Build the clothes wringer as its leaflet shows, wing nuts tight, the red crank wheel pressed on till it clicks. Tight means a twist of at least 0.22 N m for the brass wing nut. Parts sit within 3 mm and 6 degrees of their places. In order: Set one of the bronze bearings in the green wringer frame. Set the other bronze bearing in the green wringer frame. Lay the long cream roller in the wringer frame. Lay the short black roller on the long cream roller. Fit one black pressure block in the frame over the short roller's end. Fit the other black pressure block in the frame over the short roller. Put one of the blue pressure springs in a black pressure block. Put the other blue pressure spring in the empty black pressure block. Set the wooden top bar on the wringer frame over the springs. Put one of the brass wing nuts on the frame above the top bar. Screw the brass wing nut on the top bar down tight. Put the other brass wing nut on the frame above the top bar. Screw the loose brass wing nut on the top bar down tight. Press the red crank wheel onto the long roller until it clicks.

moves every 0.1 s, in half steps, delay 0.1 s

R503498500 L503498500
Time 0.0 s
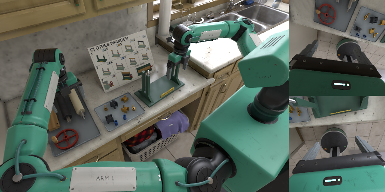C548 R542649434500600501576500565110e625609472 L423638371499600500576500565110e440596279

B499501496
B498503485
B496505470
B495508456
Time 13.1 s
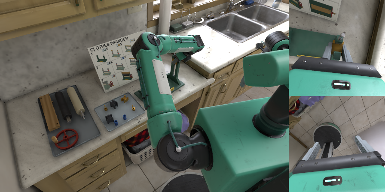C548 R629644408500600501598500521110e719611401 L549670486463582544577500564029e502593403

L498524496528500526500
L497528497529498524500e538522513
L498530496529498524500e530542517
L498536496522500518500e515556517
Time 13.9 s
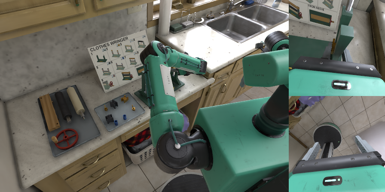C548 R629644408500600501598500521110e718611401 L549685486447556564577499564029e510605407

L499546494497498497500
L499536494497498497500
L499524494495500496500e507516503
L499510494e506506502
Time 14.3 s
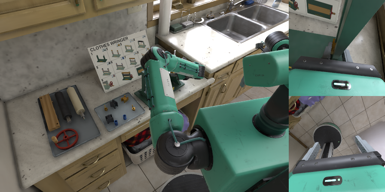C548 R629644408500600501598500521110e719611401 L549695486448558562577500564029e510613408

hold
L499500494
hold
L499500494500498500515
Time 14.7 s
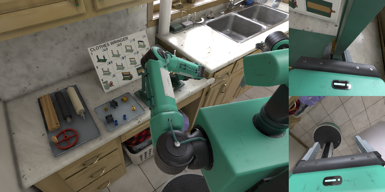C548 R629644408500600501598500521110e719611401 L549695486448559562577499564029e510613408

hold
L499496494
hold
L501490496
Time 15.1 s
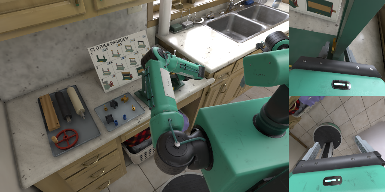C548 R629644408500600501598500521110e719611401 L549695486448559562576500565044e511613408

L507468488
L516442477497502500500
L523422465487508503500e493444489
L523418452477514502500e489434486
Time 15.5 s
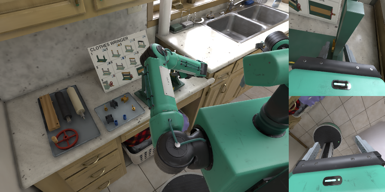C548 R629644408500600501598500521110e719611401 L551688483449560561577501564044e510609408

L512432435472518503500e470436480
L493452422469520503500e454448478
L459476430469520503500e431464475
L426490448469522503500e412476469
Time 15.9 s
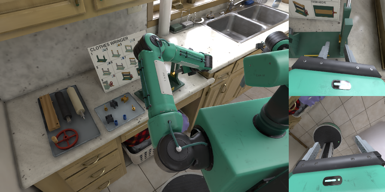C548 R629644408500600501598500521110e719611401 L553675469455570555585515551044e503595404

L404492469468524502500e401484463
L399486482469524500500e402484456
L398482492472524500500e407488453
L399480498472524500500e413494452
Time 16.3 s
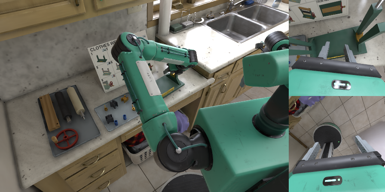C548 R629644408500600501598500521110e719611401 L533673464462580546592525531044e483590396

L398478499473526499500e418500452
L398476502473528499500e424504451
L398478502474528497500e433508453
L399482501474528497500e440512456
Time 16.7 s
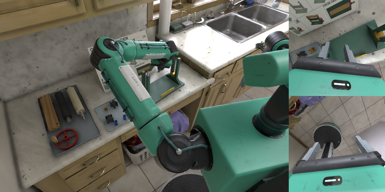C548 R629644408500600501598500521110e719611401 L512668464470589535595529507044e466589385

L400488493475528495500e444516457
L400496486477528494500e446522459
L400508478477530494500e447526457
L404520469478530495500e452532461
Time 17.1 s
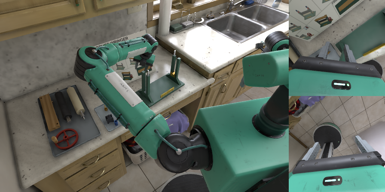C548 R629644408500600501598500521110e719611401 L491667463480595524595524483044e453592375

L414536456479530494500e453536459
L428548446479532491500e456538459
L442560438480532489500e459540459
L459566433482530490500e465540464
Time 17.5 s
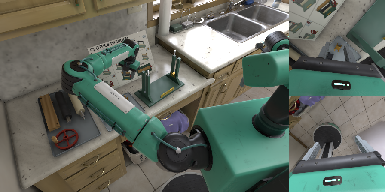C548 R629644408500600501598500521110e719611401 L474675454490599512590514458044e442599365

L472566436484528492500e473534470
L483560445486524491500
L491544457491518492500
L495530468492512494500
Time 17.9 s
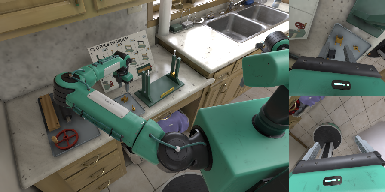C548 R629644408500600501598500521110e719611401 L468689442498600503581503441044e436606358

L498514483
L499504494498502499500
L501498498
hold
hold
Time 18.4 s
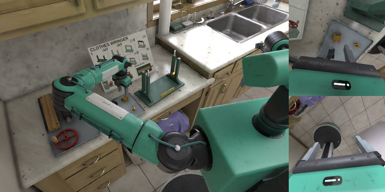C548 R629644408500600501598500521110e719611401 L468692439500600500578500438044e434609356

hold
hold
L503498500
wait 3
L500526500
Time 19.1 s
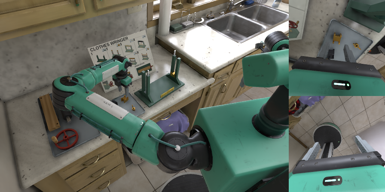C548 R629644408500600501598500521110e719611401 L468692440500600500578500438044e434608356

L502552501499502502500
L503568500e510526523
L503566500e508526519
L500554497e506524515
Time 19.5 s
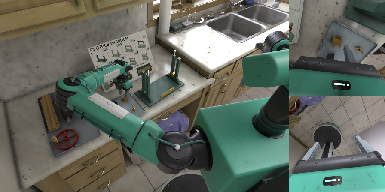C548 R629644408500600501598500521110e719611401 L469701440500600499578500437044e435612359

L500534497e506514512
L500516497
hold
L501500498
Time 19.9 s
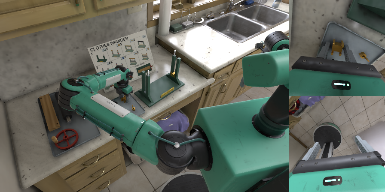C548 R629644408500600501598500521110e719611401 L469709440500600499578500437044e436615361

hold
L501498498502500501460
L500498500502500501460
L500498497500500500466
hold
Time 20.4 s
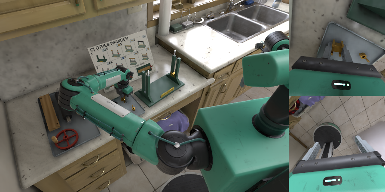C548 R629644408500600501598500521110e719611401 L469710440499600500578501437029e436615361

hold
L501498498
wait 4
L501468498501500498506
L501438498
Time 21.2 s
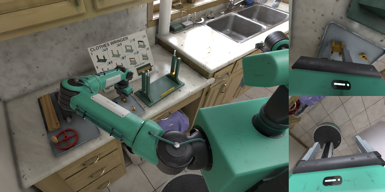C548 R629644408500600501598500521110e719611401 L469709440500600500578500437029e436615361

L501420498500492500500
L504420498500482500500e501466493
L510426500500474500500e504464495
L513432500500466500500
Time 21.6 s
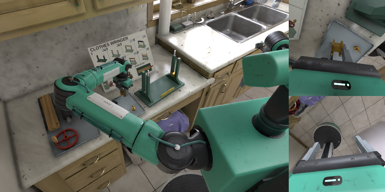C548 R629644408500600501598500521110e719611401 L469694440500600500583500444029e435610357

L517434501500462500500
L520436504500460500500
L523438503498460499500
L526438506500460500500e516468513
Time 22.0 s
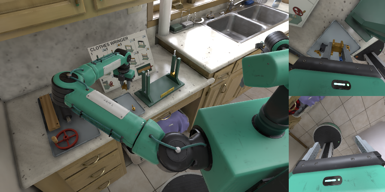C548 R629644408500600501598500521110e719611401 L473681441500600500595500469029e436604356

L525440507500462500500
L526438509500462500500
L528440510500462500500
L528442510500460500500
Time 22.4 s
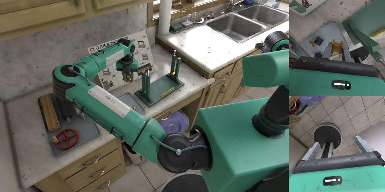C548 R629644408500600501598500521110e719611401 L478668442500600500600500497029e438598358

L530442511500460500500e523468519
L534444509500462500500e525466520
L538446507500462500500e526466519
L543452504498462499500
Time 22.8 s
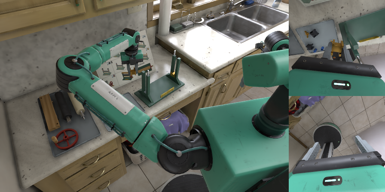C548 R629644408500600501598500521110e719611401 L485657445500600500597500525029e442591361

L548456501498460499500
L552464499500462500500
L552472496500464500500
L549482493500470500500
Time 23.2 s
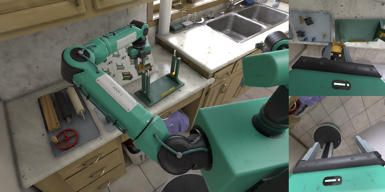C548 R629644408500600501598500521110e719611401 L495649445500600500586500551029e447585364

L536488493500478500500
L525492495500484500500e515486510
L514496496
L505498497
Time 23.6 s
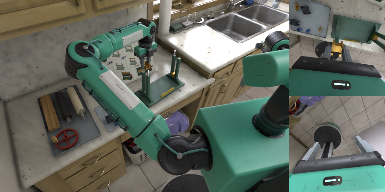C548 R629644408500600501598500521110e719611401 L502647445500600499577500564029e451582366

hold
hold
L497498497500498500500
hold
L498508499
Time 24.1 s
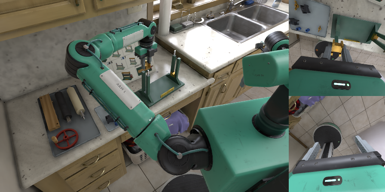C548 R629644408500600501598500521110e719611401 L502647445500600499577500564029e451581366

L498526499
L497540500
L498540499
L500532497
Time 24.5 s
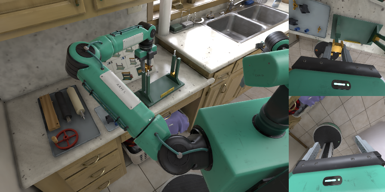C548 R629644408500600501598500521110e719611401 L502652445500600499576500564029e451584367

L500522497
L500516497
L500516497e503504505
L500512497e505502507
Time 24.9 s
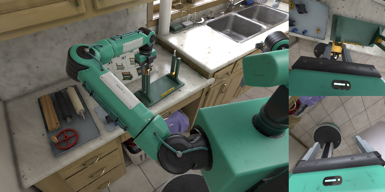C548 R629644408500600501598500521110e719611401 L502658445500600499576500564029e450586368

L501504498
hold
hold
hold
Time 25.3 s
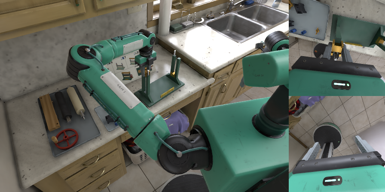C548 R629644408500600501598500521110e719611401 L502660445500600499577500564029e450586369

L500512497498500499508
L500526497495500496500
L500524497489500488500
L500510497483500483500
L501504496476500478500
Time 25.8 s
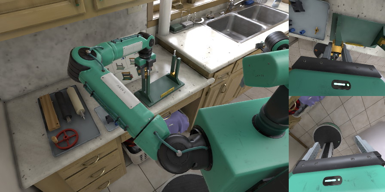C548 R629644408500600501598500521110e719611401 L502664445504600495577500564029e450590370

L501508496472500477500
L501512496467500474500e512538530
L502514494470500473500e513538531
L502512494472500474500
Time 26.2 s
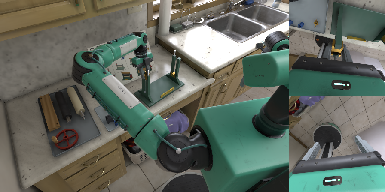C548 R629644408500600501598500521110e719611401 L502666444519595476577500564029e451596374

L501514496471500476500
L501516496471500476500
L501520496471500476500
L501524496472500474500
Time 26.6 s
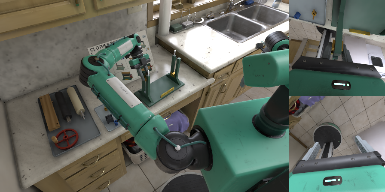C548 R629644408500600501598500521110e719611401 L503669444536583457577500564029e453605380

L500526497472500474500
L500528497471500476500
L500530497472500477500e536558535
Re501496498 L500536497478500482500e532548531
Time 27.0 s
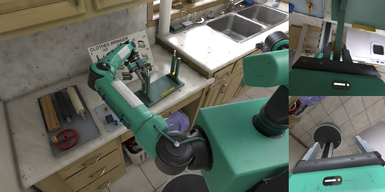C548 R629644408500600501598500521110e719611401 L503674443549565442577500564029e457617386

L498542499489500491500
L497550497
L497558497503500503500
L498554499505500504500
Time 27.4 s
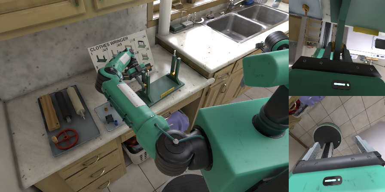C548 R629644408500600501598500521110e719611401 L503684443554554435577500564029e462626390

L498544499505500504500
L498534499505500504500
L498524499
hold
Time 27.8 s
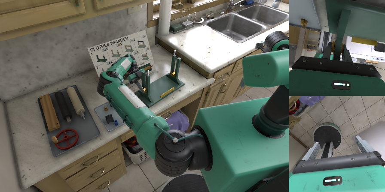C548 R629644408500600501598500521110e719611401 L503694443553557437577500564029e463630390

L498502499
hold
hold
L498502499502500501533
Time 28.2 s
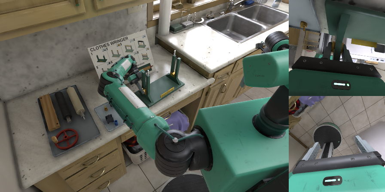C548 R629644408500600501598500521110e719611401 L503695443552558437577500564029e463631390

L498500499
hold
L497490500
L491466508e512484510
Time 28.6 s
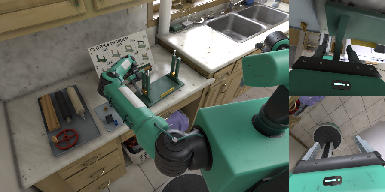C548 R629644408500600501598500521110e719611401 L503695444552558438577500564062e463631390

L478446521
L456446539509500505500
L432464545517502511500
L410480525523502516500
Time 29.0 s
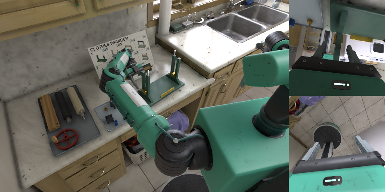C548 R629644408500600501598500521110e719610401 L496686450551562440577499564062e465627392

L394494494525502517500e460468473
L386502469525504517500e437466451
L391504460525504517500e433466443
L393508457525504517500e434468436
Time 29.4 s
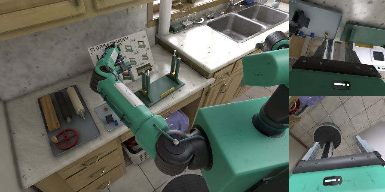C548 R629644408500600501598500521110e719610401 L474685449541577451578498562062e458620386

L396506457523504516500
L394506455523504516500
L394504455525504517500
L394502455523504519500e451484427
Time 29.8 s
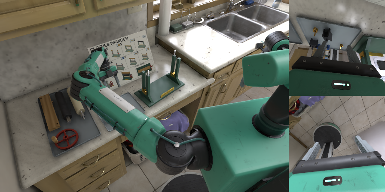C548 R629644408500600501598500521110e719610401 L452687441530588464580496559062e443615371

L396504454523504519500e457482429
L397504455522504518500e462486426
L397502455522504518500e464498424
L394502455523504519500e462518423
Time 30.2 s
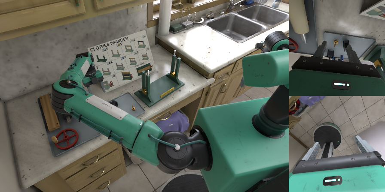C548 R629644408500600501598500521110e719610401 L430688432517596479582497557062e433611355

L396502457523504519500
L405502459520504516500
L418500464519502515500
L439498474514502511500
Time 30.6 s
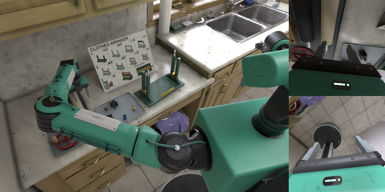C548 R629644407500600501598500521110e719610401 L408689423505600494584499554062e426614338

L458498482508502509500
L479498491
L495498496502500501500
hold
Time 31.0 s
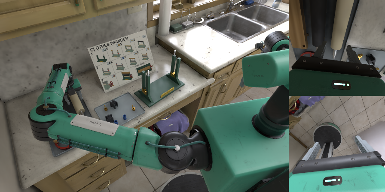C548 R629644408500600501598500521110e719611401 L400689420500600500585500553062e424615331

hold
hold
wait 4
L488502524
L472512550e521500576
